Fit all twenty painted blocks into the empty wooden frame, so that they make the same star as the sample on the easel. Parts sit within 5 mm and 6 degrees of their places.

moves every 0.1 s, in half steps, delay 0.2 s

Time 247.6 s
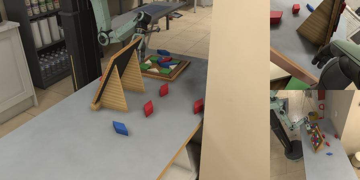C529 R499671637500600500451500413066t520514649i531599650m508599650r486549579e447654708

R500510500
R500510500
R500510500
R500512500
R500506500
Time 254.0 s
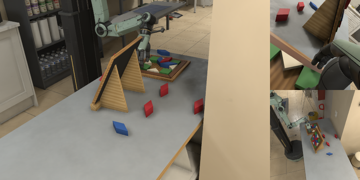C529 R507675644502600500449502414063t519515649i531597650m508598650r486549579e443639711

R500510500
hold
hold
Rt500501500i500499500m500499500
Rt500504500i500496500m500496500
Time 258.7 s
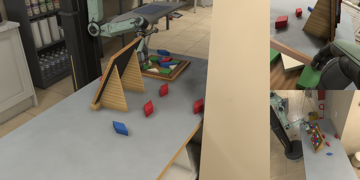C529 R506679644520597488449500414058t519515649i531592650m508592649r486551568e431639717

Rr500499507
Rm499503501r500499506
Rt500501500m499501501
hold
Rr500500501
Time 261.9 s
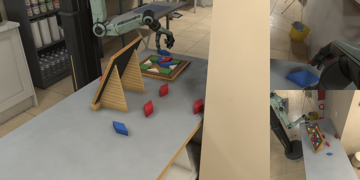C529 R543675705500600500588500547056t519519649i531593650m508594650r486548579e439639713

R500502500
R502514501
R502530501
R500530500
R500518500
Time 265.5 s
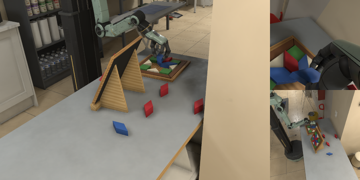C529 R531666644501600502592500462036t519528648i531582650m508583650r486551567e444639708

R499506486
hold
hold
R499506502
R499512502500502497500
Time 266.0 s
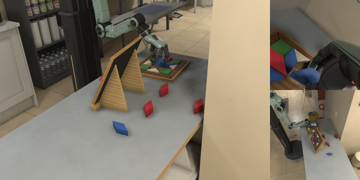C529 R530668637500600500588500452036t519528648i531582650m508583650r486551567e445639706

R500516500
R500518500500502500500
R500522500
R500522500
R500522500
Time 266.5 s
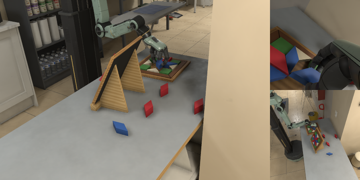C529 R530672637501600500587499451036t519528648i531582650m508583650r486551567e444639707

R500520500
R498514499500502500500
R501506496500504500500
R500502497
hold
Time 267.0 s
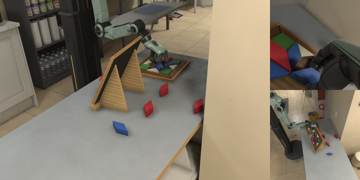C529 R530677636501600501586499450036t519528648i531582650m508583650r486551567e443639708

R500500500
hold
R500500500t501508499i499495499m500496499
Rt500503500i500498500m500499500
Rt500499500i500501500m500501500
hold
Ri500501500m500501500
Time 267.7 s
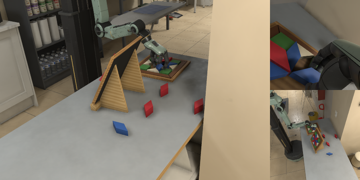C529 R530677636501600500586499449037t519527649i531583650m508583650r486551567e443639708

Rt500499500i500501500m500501500
Rt500497500i500503500m500504500
Rt500494500i500509500m500507500r500499504
Rt500496500i499507500r500498507
Rt500498500m500503500r500498509
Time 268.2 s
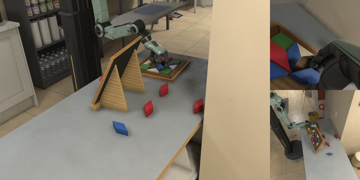C529 R530677636501600500586499449041t519525649i531585651m508586650r486551567e443639708

Ri500500499r500499507
Rt500501500r500499505
hold
Rr500500502
hold
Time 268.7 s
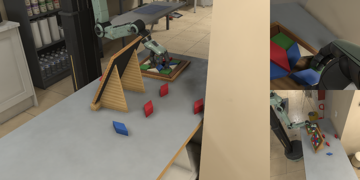C529 R530677636501600500586499449051t519521649i531591650m508591650r486549578e443639708

hold
R500472500t500496500i500503500m500503500
R501440496t500495500i500505500m500505500
R505412478496500502500
R510398461493500505500
R516398438491502508500
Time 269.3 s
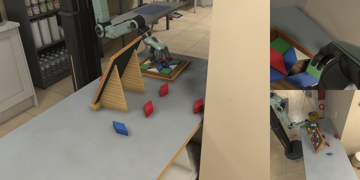C529 R530669635501600500586499449057t519518649i531594650m508594650r486549579e445639707

R523408417487502510500
R526422401484502510500
R527434394482502511500
R528446390480502512500
R529456386478502513500
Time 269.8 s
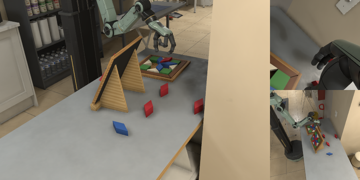C529 R535644613493599488585499448059t519517649i531596650m508596650r486549579e461634688

R530464381478502513500
R531470380477502512500
R531478380476502513500
R531484380476502513500
R530488384477502512500
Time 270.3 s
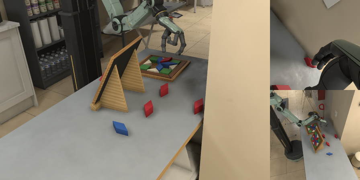C529 R542633580480593470584501446059t519517649i531596650m508596650r486549579e476621668

R529492391478502510500
R526498401479500509500
R523502412481500507500
R520506420481500507500
R518510429484500507500
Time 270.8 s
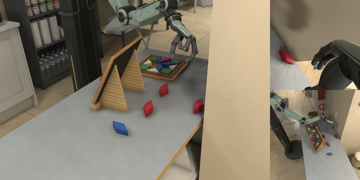C529 R549630549468584455583502444059t519517649i531596650m508596650r486549579e487605653

R515516442488498505500
R510512467
R505506491496498499500
R502502501
hold
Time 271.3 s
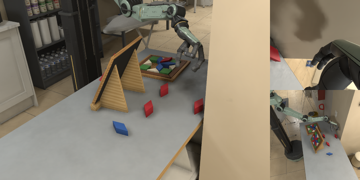C529 R552632534464577448583501444059t519517649i531596650m508596650r486549579e493591645

hold
R500508500
R500518500e500518500
R500530500e500532500
R500540500e500540500
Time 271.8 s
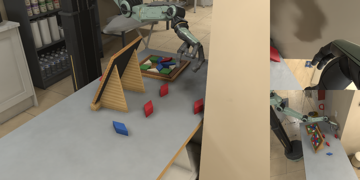C529 R552633534464577447583500444059t519517649i531596650m508596650r486549579e492592645

R500548500e500540500
R500548500e500540500
R500542500e500540500
R500538500e500540500
R500538500e500540500
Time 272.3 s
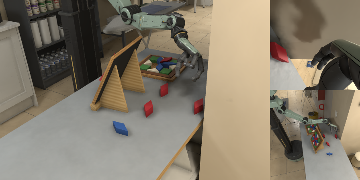C529 R552645534464577447583500444059t519517649i531596650m508596650r486549579e492602645

R500540500e500540500
R500540500e500540500
R500538500e500540500
R500538500e500540500
R500538500e500540500
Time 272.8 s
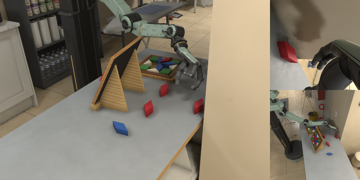C529 R552657534464577447583500444059t519517649i531596650m508596650r486549579e492613645

R500540500e500540500
R500538500e500540500
R500538500e502542501
R502530501e502542501
R500518503e502530501
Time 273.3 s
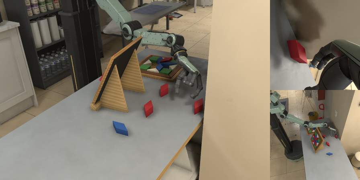C529 R552668534464577447583500444059t519517649i531596650m508596650r486549579e492624645

R500506500e500512500
hold
hold
hold
hold
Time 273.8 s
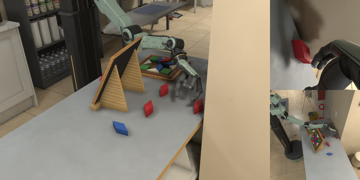C529 R552671534464577447583500444059t519517649i531596650m508596650r486549579e492631645

Rt508503501i500506500m500501500
Rt539523497i501525498m500517502r500499510
Rt562550482i502550487m499549498r498513544
Rt557573460i503559475m498572483r494566563
Rt520581446i501543476m498562475r491617531
Rt488564454i501523483m498534480r494606498
Rt484533475i500511490m499513489
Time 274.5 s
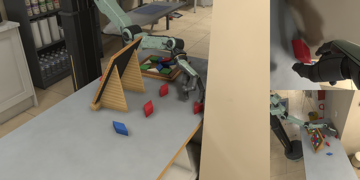C529 R552671534464577447583500444063t581561634i533643639m507643649r484562625e492630645

R503498500t489510494i501505495m499508493r500516488
Rt496495509i502493507m499476512r500492505
Rt491485518i503482515m499410508r503433521
Rt480478521i502468523m501380464r507385490
Rt472478515i501474516m501409433r508395442
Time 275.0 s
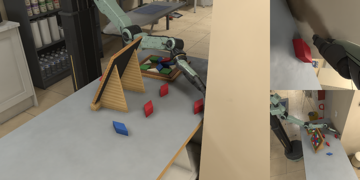C529 R552671534464577447583500444027t572621592i535667621m506667636r478666625e492631645

Rt478486506m501465440r504445428
Rt489493502i500492503
Rt497497500m500500492
Rt500498500i500498501m500501494
R504504495t500498500r500500499
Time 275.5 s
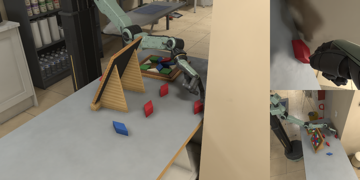C529 R552671534464577447583500444000t542595613i537634644m507547584r486545574e492631645

R512512486
R513514485500502500500
R506514492t499500500
R500514500
R499514502
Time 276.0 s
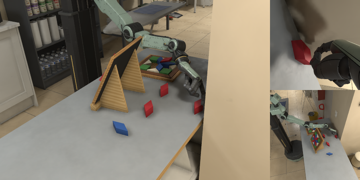C529 R554673531463577447582500443000t542593613i537632645m507548578r486545571e494626643

R498510506
R497504510
R493502523
R489500535
R487502544
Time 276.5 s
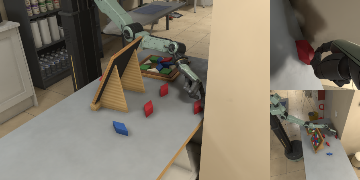C529 R554676533464577447582500443000t541593613i537632645m507548578r486545571e494628644

R484500547
R483500551
R483500554
R484500552
R483500551
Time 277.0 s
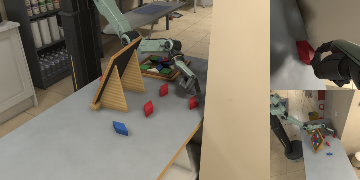C529 R550676544464577447583499444000t541593613i537632645m507548578r486545571e489643654

R481500550
R483502551500500503500
R489500538
R494500516
R500498500
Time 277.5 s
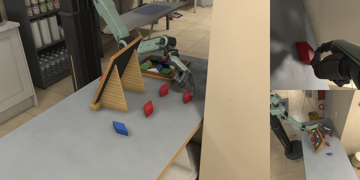C529 R546676559464576446583499444000t541593613i537632645m507548578r486545571e483654664

R501494496
R501484496
R501474498
R500476500
hold
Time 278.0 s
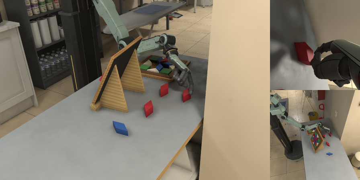C529 R545675560464576447583500444000t541593613i537632645m507548578r486545571e483654665

hold
hold
Rt500497504i500499501m500500501
Rt499480520i498498502m500498516
Rt491441537i496496503m500515550r500501503
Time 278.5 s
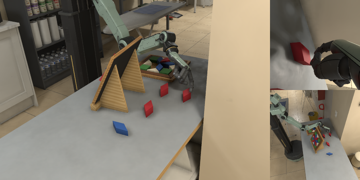C529 R545672560464576447583500444000t541593613i537632645m507548578r486545571e484654664

Rt485410532i494493504m501556568r500502505
Rt483415515i496495503m501568553r500503507
Rt486447498m501557522
Rt492476495m501531502r500502504
Rm501516500
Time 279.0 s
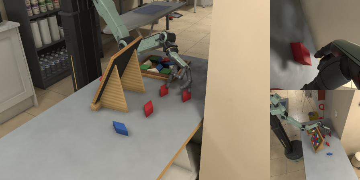C529 R545672560464576447583500444094t526501651i531626649m508603650r486547577e484654664

hold
Rt499505501i500499500m500498500
R507492498509506492500t499509501i500496500m500491500
R516482493521512484500t499511501i500493500m500489500
R523478488534518476500t500511500i500494499m500489500
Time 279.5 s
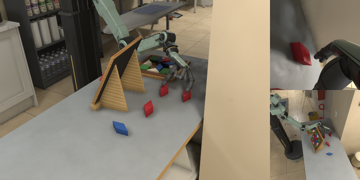C529 R545672560464577448582500443113t520490648i531621651m508623650r486549580e484654664

R530482486541522467500t500511500i500495498m500489500
R533490486545524459500t500511500i500494499m500489500
R531500485543526458500t500511500i500492500m500489500
R524516487534522463500t500511500i500490500m500489500
R518530491523514470500t500510500i500489500m500495500
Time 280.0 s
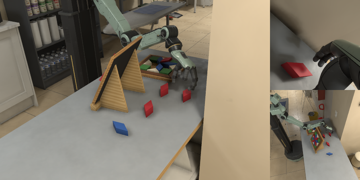C529 R554668559483597484570501428081t519507649i531610650m508605650r486549580e489641651

R508526496513508482500t500503500i500489500m500495500
R503512500t500502500i500495500m500496500
Rt500502500i500495500
Ri500499500r500500499
Rt500499500r500499500
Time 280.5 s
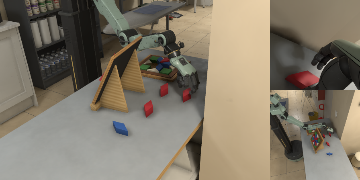C529 R558673557500600500562500422060t519517649i531596650m508595650r486549580e487636646

R500516500t500499500i500499500
R499532502t500501500
R499530502
R500514500
R500506500
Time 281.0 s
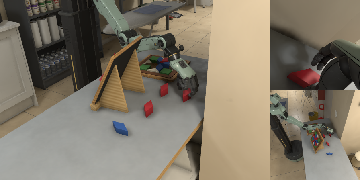C529 R558678558500600500562500422057t519518649i531594650m508593650r486548580e486638647

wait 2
Rt500501500i500499500m500499500
Rt500504500i500495500m500495500
Rt500505500m500495500
Ri500495500m500495500
Rt500504500i500494500m500495500
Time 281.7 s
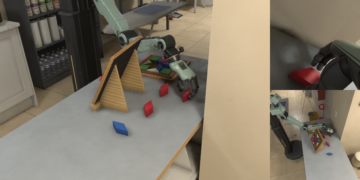C529 R558679558500600500562500422053t520520649i531592650m508592650r486548580e486638647

Rt500504500i500494500m500495500
Rt500504500i500494500m500495500
Rt500504500i500494500m500495500
Rt500501500i500499500m500499500
Rt500505499i500498499m500498499r500501499
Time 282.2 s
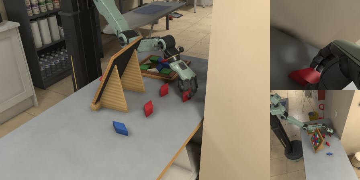C529 R558679558500600500562500422039t520526649i531584650m508584650r486548580e486638647

Rt500509498i500497498m500497498r500500497
Rt501511498i499495499m500496498r500500496
Rr500500496
Rt501510498i499494499m499495499r500500496
Rr500500497
Rr500501497
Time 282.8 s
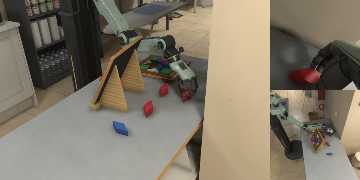C529 R558679558500600500562500422036t520527649i530583650m508583650r486548576e486638647

Rr500501497
hold
R500492500r500501497e500490500
R500476500e500476500
R500460500e500464500
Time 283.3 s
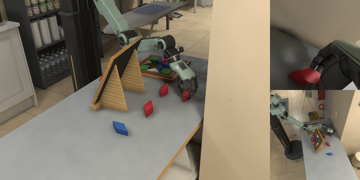C529 R558679558500600500562500422036t520527649i530582650m508582650r486549571e486638647

R499450502r500501498e501458498
R500450500e501456498
R500458500e501458498
R500470500e499462502
Re499478502
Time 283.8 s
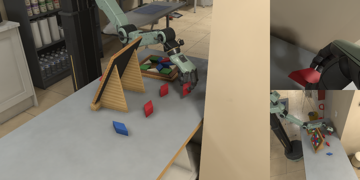C529 R558668558500600500562500422036t520527649i530582650m508582650r486551568e486629647

hold
hold
hold
hold
R501492530500488500500
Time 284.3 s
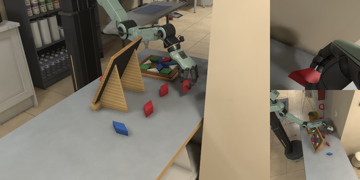C529 R558665558500600500562500422036t520527649i530582650m508582650r486551567e486624647

R501488561500474500500
R499490591500462500500
R498488611502454501500
R492490624502448501500
R486492627503446500500
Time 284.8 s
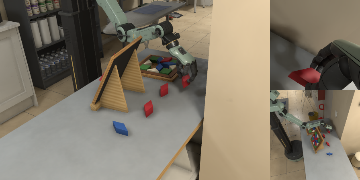C529 R558663569500600499575499434036t520527649i530582650m508582650r486551567e483631652

R479498629504446501500
R475500628503448503500
R468502627503448503500
R462504625504448501500
R457508618504450501500
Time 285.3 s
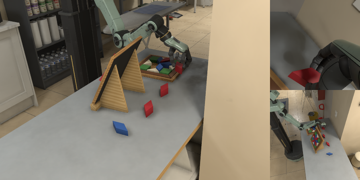C529 R554661604500600498597499477036t520527649i530582650m508582650r486551567e476645666

R455512609504454501500
R462520585503464503500
R471524559503474503500
R484516531504486501500
hold
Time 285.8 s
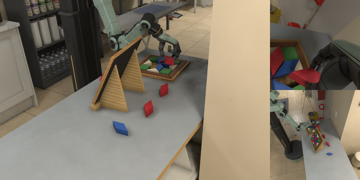C529 R543664634501600498598500520036t520527649i530582650m508582650r486551567e468654679

hold
hold
R500506500502498501500
R500512500
R500514500
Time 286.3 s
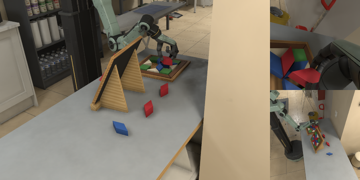C529 R541666638501600500597499526036t520527649i530582650m508582650r486551567e466655681

R500514500t500510498m501495499r500501500
R500514500
R500514500
R500510503
R499508504499502502500
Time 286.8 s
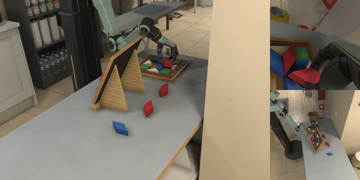C529 R541669638500600501596500527036t519527648i530582650m509582650r486552567e465655681

R499508504
R499510502
R498508499
R498506499
R500508500
